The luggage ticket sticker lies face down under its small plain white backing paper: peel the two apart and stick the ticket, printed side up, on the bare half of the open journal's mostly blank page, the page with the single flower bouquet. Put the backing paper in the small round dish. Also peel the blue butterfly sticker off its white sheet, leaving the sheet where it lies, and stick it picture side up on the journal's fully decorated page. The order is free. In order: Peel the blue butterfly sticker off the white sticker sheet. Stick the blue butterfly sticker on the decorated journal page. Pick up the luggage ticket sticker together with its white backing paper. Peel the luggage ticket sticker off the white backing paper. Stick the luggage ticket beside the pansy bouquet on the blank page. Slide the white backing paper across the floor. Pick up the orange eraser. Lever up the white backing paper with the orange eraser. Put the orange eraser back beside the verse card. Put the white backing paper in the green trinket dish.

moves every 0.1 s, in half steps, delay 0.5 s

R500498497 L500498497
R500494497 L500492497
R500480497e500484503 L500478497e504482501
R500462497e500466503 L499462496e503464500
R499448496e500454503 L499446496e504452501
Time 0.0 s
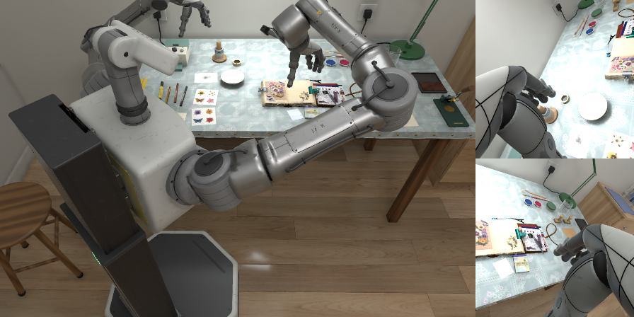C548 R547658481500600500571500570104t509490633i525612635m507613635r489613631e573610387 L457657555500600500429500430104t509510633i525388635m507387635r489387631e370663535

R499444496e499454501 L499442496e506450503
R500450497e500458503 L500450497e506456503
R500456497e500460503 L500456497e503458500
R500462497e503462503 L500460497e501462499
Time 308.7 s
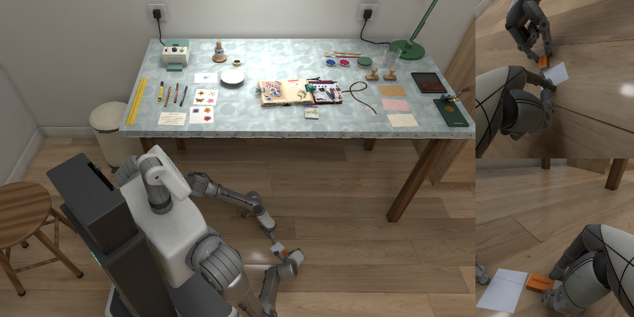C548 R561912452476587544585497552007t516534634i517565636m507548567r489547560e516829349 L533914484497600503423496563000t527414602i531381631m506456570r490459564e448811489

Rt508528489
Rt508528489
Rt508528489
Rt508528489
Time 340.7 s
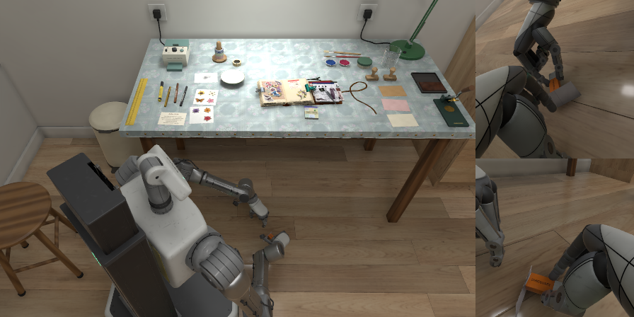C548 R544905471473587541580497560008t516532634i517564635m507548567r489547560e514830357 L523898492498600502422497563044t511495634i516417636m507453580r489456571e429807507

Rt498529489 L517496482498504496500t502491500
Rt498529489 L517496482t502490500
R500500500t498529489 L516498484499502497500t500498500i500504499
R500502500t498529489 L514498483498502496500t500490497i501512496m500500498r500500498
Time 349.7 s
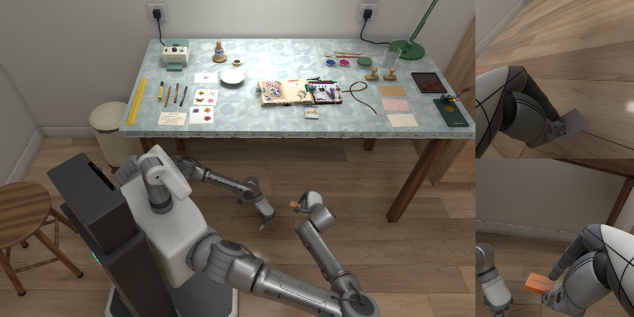C548 R560792451467590530534482592008t516532634i517564635m507548567r489547560e575738325 L531886483505600495427506568000t518455634i518444635m507452568r489454560e432805508

R466352518499480497500t497529488 Lt502481492
R457358524497480501500t497529489 Lt502481492
R449362528496482502500t497529489e511458570 Lt502481492
R439376533494484501500t497529489 Lt502481492
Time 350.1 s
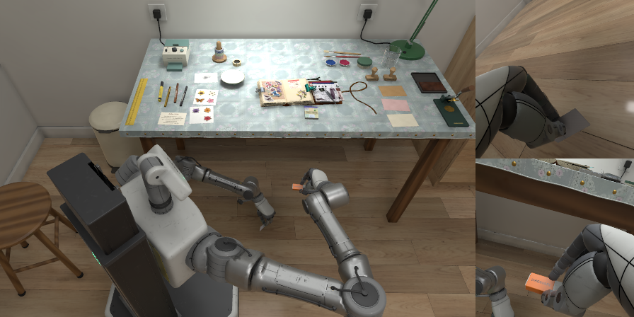C548 R559761452466590527517478596008t516532634i517564635m507548567r489547560e574717326 L531886483505600495427507568000t518455634i518444635m507452568r489454560e432805508

R430388539494486501500t497529489 Lt502481492
R420412547493488503500t497529489 Lt502481492
R409432552492490504500t497529489 Lt502481492
R396452560494492505500t497529489e491460598 Lt502480492
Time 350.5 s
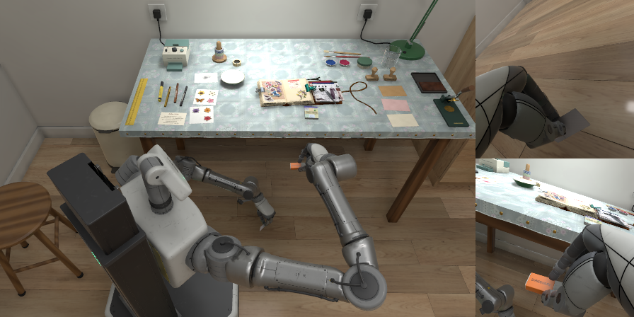C548 R553732455464591522503478597007t516532634i517564635m507548567r489547560e575709333 L531886483505600495427506568000t518455634i518444635m507452568r489454560e432805508

R387470566494492505500t497529489e486460599 Lt502480492
R381484569494494505500t497529489e480464605 Lt502481492
R378492572494494505500t497529489e476470607 Lt502481492
R377496571494494505500t497529489e469472607 Lt502481492
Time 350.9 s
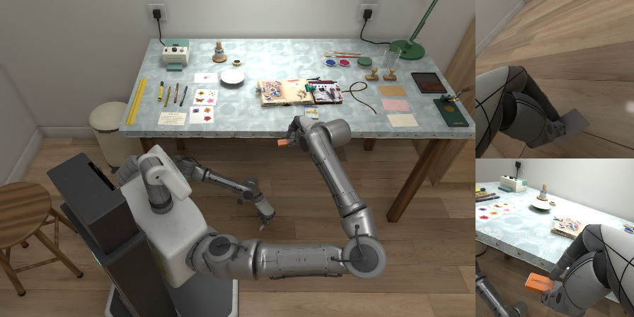C548 R539709462461591514493482598008t516532634i517564635m507548567r489547560e576700350 L531886483505600495427506568000t518455634i518444635m507452568r489454560e432805508

R377496567496494507500t497529489e461472604 Lt502481492
R377498559496496507500t497529489e455474595 Lt502481492
R378500552497496505500t497529489e451474590 Lt502481492
R379504543498498503500t497529489e448474581 Lt502481492
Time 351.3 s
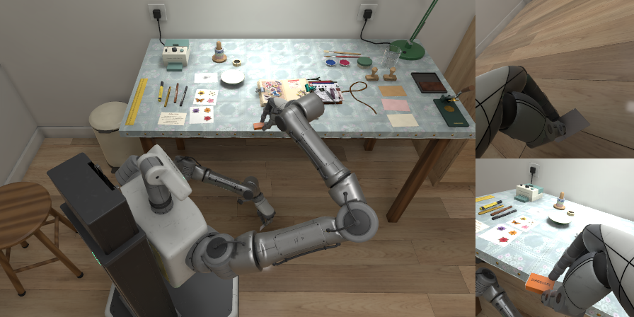C548 R516702475457590506488488599008t516532634i517564635m507548567r489547560e573692371 L531886483505600495427507568000t518455634i518444635m507452568r489454560e431805508

R378508533498498503500t497529489e443474573 Lt502481492
R380512527498498503500t497529489e441476566 Lt502480492
R379510525498498503500t497529489e438476562 Lt502480492
R380512520498500503500t497529489 Lt502481492
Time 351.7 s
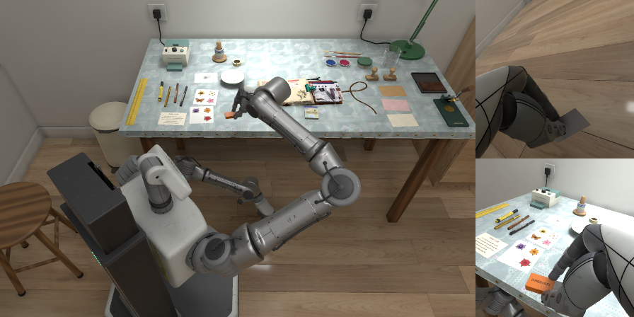C548 R491702489454589499484492598008t516532634i517564635m507548567r489547560e564685392 L531886483505600495427507568000t518455634i518444635m507452568r489454560e431805508

R378512519498500503500t497529489 Lt502481492
R381512518499498502500t497529489 Lt502481492
R383512520499498502500t497529489e420482554 Lt502481492
R389514517499500502500t497529489e420484547 Lt502481492
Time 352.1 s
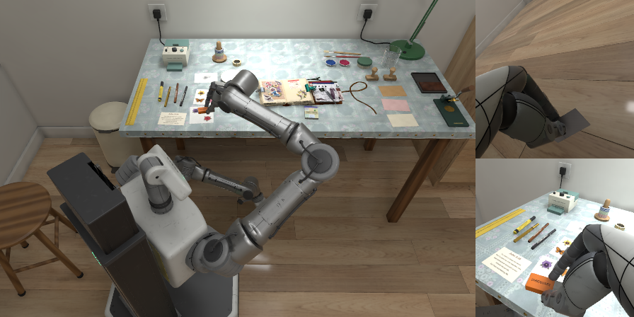C548 R466703496453588495482496598008t516532634i517564635m507548567r489547560e552679408 L531886483505600495427507568000t518455634i518444635m507452568r489454560e431805508

R399518514499500502500t497529489e426490542 Lt502480492
R413522511t497529489e436498537 Lt502480492
R424524509501500503500t497529489e447500529 Lt502481492
R442524504501500503500t497529489e458502522 Lt502481491
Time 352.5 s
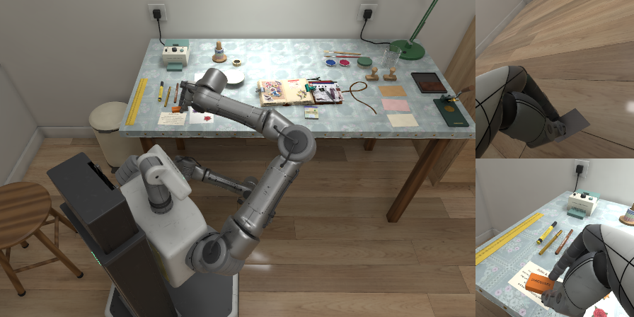C548 R441706501452587492481498598008t516532634i517564635m507548567r489547560e537674421 L531886483505600495427507568000t518455634i518444635m507452568r489454560e431805508

R456524501t497529489e470504516 Lt502481491
R467520499t497529489e478504511 Lt502481492
R475518498t497529489e484504509 Lt502481492
R487510498t497529489e493504507 Lt502480492
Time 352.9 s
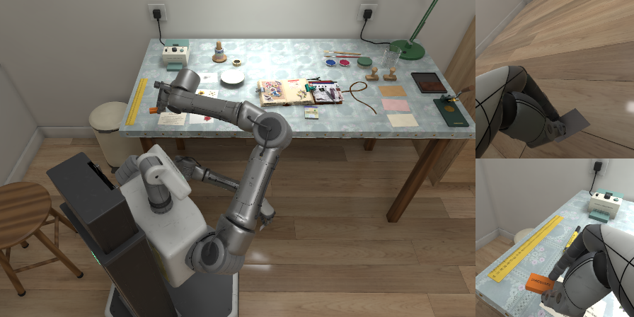C548 R420710504452587490480500598008t516532634i517564635m507548567r489547560e520671430 L531886483505600495427507568000t518455634i518444635m507452568r489454560e432804508

Rt496529489e499502502 Lt502480492
Rt496529489 Lt502480492
Rt496529489 Lt502480492
R499498497t496529489 Lt502480492
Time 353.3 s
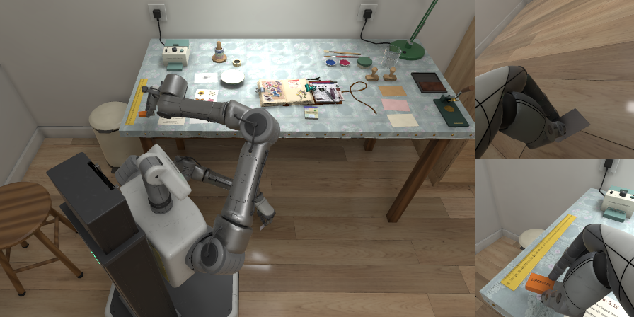C548 R409715505451587490480500598008t516532634i517564635m507548567r489547560e512671433 L531886483505600495427507568000t518455633i518444635m507452568r489454560e432805508

Rt496529489 Lt502480492
R499504497t496529489 Lt502480491
R501510498t496529489 Lt502480491
R502520497t496529489 Lt502480491
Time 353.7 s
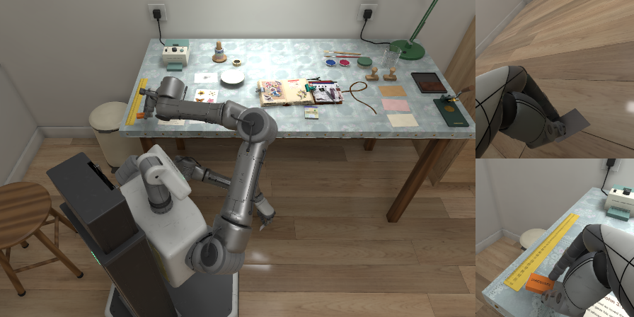C548 R407717505451587490480500598008t516532634i517564635m507548567r489547560e511671434 L531886483505600495427507568000t518455634i518444635m507452568r489454560e432805508

R501526496t496529489 Lt501481492
R501526496t496529489 Lt501481492
R499522497t496529489 Lt501481492
R499516497t496529489 Lt501481492
R499510497t496529489 Lt501480492
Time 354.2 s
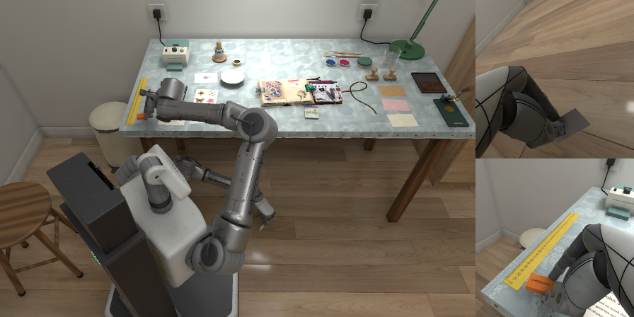C548 R407718505451587490480500598008t516532634i517564635m507548567r489547560e511672434 L531886483505600495427507568000t518455634i518444635m507452568r489454560e432805508

R501504498t496529489 Lt501480492
Rt496529489 Lt501480492
R499500497t496529489 Lt501480491
Rt496529489 Lt501480491
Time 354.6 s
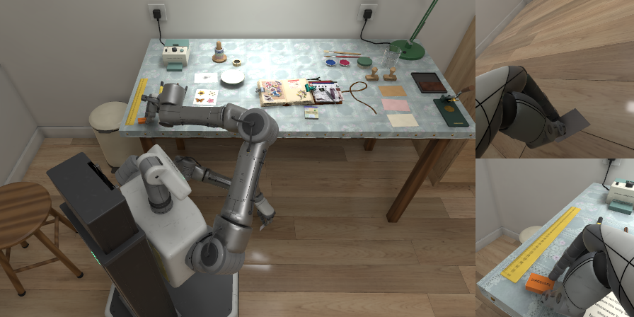C548 R407724505451587490480500598008t516532634i517564635m507548567r489547560e512673435 L531886483505600495427507568000t518455634i518444635m507452568r489454560e432805508

Rt496529489 Lt501480491
Rt496529489 Lt501481492
Rt496529489 Lt501481492
R501498496t496529489 Lt501481492
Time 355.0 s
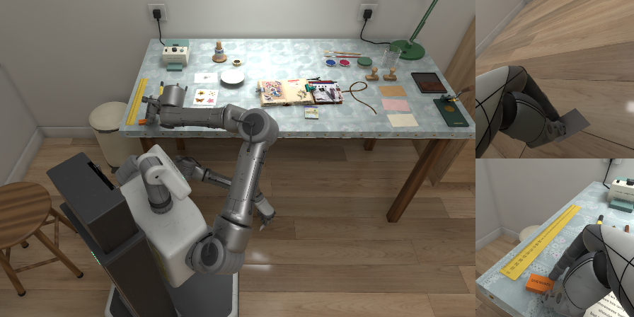C548 R408725505451587490480500598008t516532634i517564635m507548567r489547560e512673435 L531886483505600495427507568000t518455634i518444635m507452568r489454560e432805508

Rt496529489 Lt501480492
Rt496529489 Lt501480492
Rt496529489 Lt501480492
Rt496529489 Lt501480491
Rt496522493i504477491 Lt501480491
Rt498508498i501492498 Lt501480491
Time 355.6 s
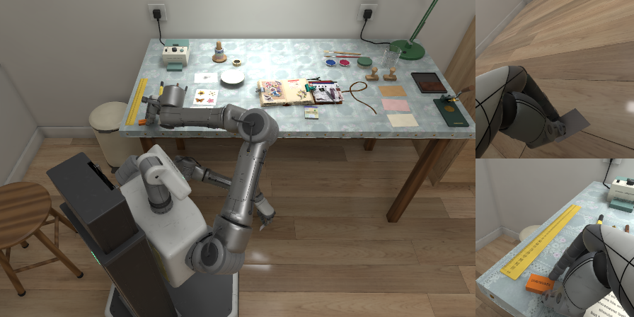C548 R408725504451587490480500598008t516532634i517564635m507548567r489547560e512673435 L531886483505600495427507568000t518455634i518444635m507452568r489454560e432805508

Rt500499500i500501500 Lt501481492
Lt501481492
R499500497 Lt501480492
Rt500499500i500500499 Lt501480492
Rt500497500i500502500 Lt501480492
Rt499493500i499509500m500499503r500499503 Lt501480491
